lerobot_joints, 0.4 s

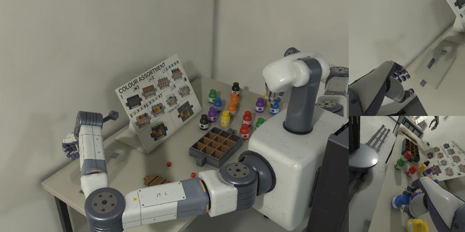R joints 76 71 -81 49 125 -92 -103, 483 -577 848, -1 0 -100, 18 98 0, 23, tips 16 26 124, 23 64 125, 6 63 125, -10 40 61, -21 39 55. L joints 88 65 -78 96 71 -69 32, 616 370 971, 0 0 -100, -100 0 0, 30, tips 15 -24 124, 21 -69 126, 4 -69 125, -12 -70 122, -28 -72 109. Torso joints 607. Base. Camera -391 857 1833, 62 -56 -55, -68 -73 -2
{"right_j1.pos": 75.9, "right_j2.pos": 71.5, "right_j3.pos": -81.3, "right_j4.pos": 49.2, "right_j5.pos": 125.5, "right_j6.pos": -92.3, "right_j7.pos": -103.5, "right_grip.pos": 23, "right_thumb_x.pos": 15.7, "right_thumb_y.pos": 26.1, "right_thumb_z.pos": 124.2, "right_index_x.pos": 23.4, "right_index_y.pos": 64.3, "right_index_z.pos": 125.3, "right_middle_x.pos": 6.4, "right_middle_y.pos": 63.0, "right_middle_z.pos": 125.5, "right_ring_x.pos": -9.6, "right_ring_y.pos": 39.8, "right_ring_z.pos": 61.0, "right_little_x.pos": -20.7, "right_little_y.pos": 39.5, "right_little_z.pos": 55.3, "left_j1.pos": 88.2, "left_j2.pos": 65.4, "left_j3.pos": -77.6, "left_j4.pos": 95.7, "left_j5.pos": 71.4, "left_j6.pos": -68.8, "left_j7.pos": 32.1, "left_grip.pos": 32, "left_thumb_x.pos": 15.1, "left_thumb_y.pos": -24.0, "left_thumb_z.pos": 124.1, "left_index_x.pos": 21.0, "left_index_y.pos": -69.2, "left_index_z.pos": 125.5, "left_middle_x.pos": 4.1, "left_middle_y.pos": -69.4, "left_middle_z.pos": 124.9, "left_ring_x.pos": -12.4, "left_ring_y.pos": -69.6, "left_ring_z.pos": 121.7, "left_little_x.pos": -27.6, "left_little_y.pos": -72.3, "left_little_z.pos": 109.1, "t1.pos": 607.0, "forward.pos": 0.0, "left.pos": 0.0, "turn_left.pos": 0.0}

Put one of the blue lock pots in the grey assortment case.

{"right_j1.pos": 82.9, "right_j2.pos": 73.7, "right_j3.pos": -77.9, "right_j4.pos": 54.6, "right_j5.pos": 121.6, "right_j6.pos": -98.0, "right_j7.pos": -95.0, "right_grip.pos": 8, "right_thumb_x.pos": 16.6, "right_thumb_y.pos": 37.1, "right_thumb_z.pos": 121.2, "right_index_x.pos": 22.7, "right_index_y.pos": 59.7, "right_index_z.pos": 124.1, "right_middle_x.pos": 6.2, "right_middle_y.pos": 57.9, "right_middle_z.pos": 123.6, "right_ring_x.pos": -9.5, "right_ring_y.pos": 40.3, "right_ring_z.pos": 57.6, "right_little_x.pos": -21.1, "right_little_y.pos": 40.6, "right_little_z.pos": 52.0, "left_j1.pos": 88.2, "left_j2.pos": 65.4, "left_j3.pos": -77.6, "left_j4.pos": 95.7, "left_j5.pos": 71.4, "left_j6.pos": -68.8, "left_j7.pos": 32.1, "left_grip.pos": 32, "left_thumb_x.pos": 15.3, "left_thumb_y.pos": -23.9, "left_thumb_z.pos": 124.1, "left_index_x.pos": 20.9, "left_index_y.pos": -68.9, "left_index_z.pos": 125.7, "left_middle_x.pos": 4.1, "left_middle_y.pos": -68.7, "left_middle_z.pos": 125.4, "left_ring_x.pos": -12.4, "left_ring_y.pos": -69.6, "left_ring_z.pos": 121.7, "left_little_x.pos": -27.4, "left_little_y.pos": -72.3, "left_little_z.pos": 109.1, "t1.pos": 607.1, "forward.pos": 0.0, "left.pos": 0.0, "turn_left.pos": 0.0}
